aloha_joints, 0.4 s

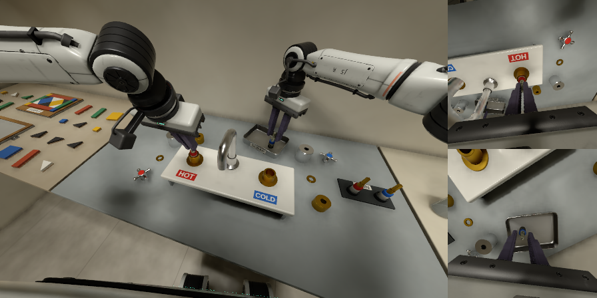R joints 98 19 -100 59 -80 88 -90, 592 -147 70, 0 0 -100, 77 63 0, 30. L joints 115 42 -100 124 89 -78 69, 441 125 143, 36 -8 -93, 22 98 1, 7. Torso joints 273. Base. Camera 150 7 443, 69 6 -73, 9 -100 0
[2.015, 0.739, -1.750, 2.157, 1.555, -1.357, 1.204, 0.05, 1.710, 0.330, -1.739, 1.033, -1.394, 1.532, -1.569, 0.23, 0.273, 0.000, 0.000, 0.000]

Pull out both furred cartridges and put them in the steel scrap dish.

[2.074, 0.725, -1.693, 2.101, 1.651, -1.413, 1.163, 0.00, 1.810, 0.354, -1.786, 1.068, -1.330, 1.583, -1.052, 0.23, 0.274, 0.000, 0.000, 0.000]
